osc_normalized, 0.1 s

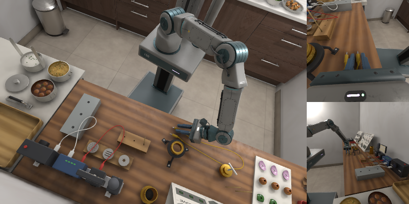R 442 310 24, 14 -82 -56, -98 -17 1, 20. Base. Camera 842 254 881, -46 -14 -88, -51 85 14

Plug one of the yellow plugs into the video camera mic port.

[-0.001, 0.006, -0.014, 0.000, 0.000, 0.000, 0.64, 0.000, 0.000, 0.000]
